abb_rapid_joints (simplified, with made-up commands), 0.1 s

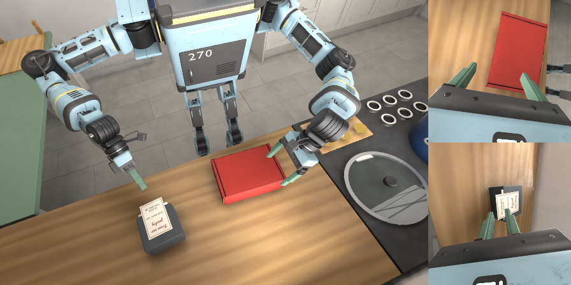R joints 94 79 -91 117 62 -35 -64, 517 -353 971, 65 28 -70, 65 28 71, 24. L joints 87 27 -64 75 91 -76 -48, 583 82 973, 2 -55 -84, -100 -3 -1, 96. Torso joints 470. Base. Camera 866 -161 1629, -55 9 -83, 25 97 -6
T_ROB_R: MoveAbsJ [93.9,79.3,-91.0,116.6,62.1,-35.1,-63.8], v10, fine, tool0;
T_ROB_R: g_MoveTo 24.1;
T_ROB_L: MoveAbsJ [86.7,26.8,-64.2,74.6,91.4,-76.1,-47.9], v10, fine, tool0;
T_ROB_L: g_MoveTo 96.2;
Set_torso [469.9];
Set_base [0.0,0.0,0.0];

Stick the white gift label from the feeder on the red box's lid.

T_ROB_R: MoveAbsJ [92.9,79.1,-91.2,116.1,60.5,-33.2,-62.8], v40, fine, tool0;
T_ROB_L: MoveAbsJ [86.7,26.8,-64.3,74.7,91.2,-76.0,-47.7], v10, fine, tool0;
Set_base [0.0,-0.1,0.0];
